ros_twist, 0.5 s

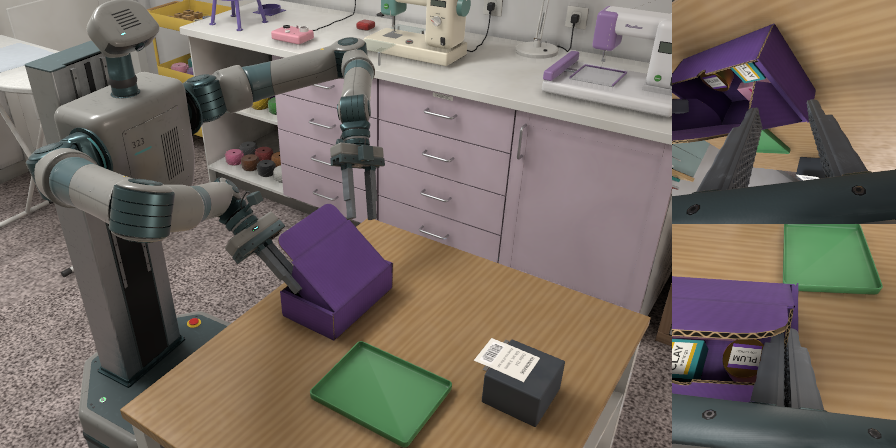R 593 -91 92, 80 -7 -59, -14 -99 -7, 2. L 606 165 141, 38 -53 -76, 46 82 -35, 49. Base. Camera 1312 -1032 993, -46 71 -53, 85 53 -3

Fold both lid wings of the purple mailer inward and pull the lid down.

right_twist: {linear: {x: 0.000, y: 0.000, z: 0.000}, angular: {x: 0.00, y: 0.00, z: 0.00}}
right_gripper: {position: 0.000}
left_twist: {linear: {x: 0.088, y: -0.021, z: 0.025}, angular: {x: -0.35, y: 0.15, z: -0.62}}
left_gripper: {position: 0.083}
cmd_vel: {linear: {x: 0.000, y: 0.000}, angular: {z: 0.000}}
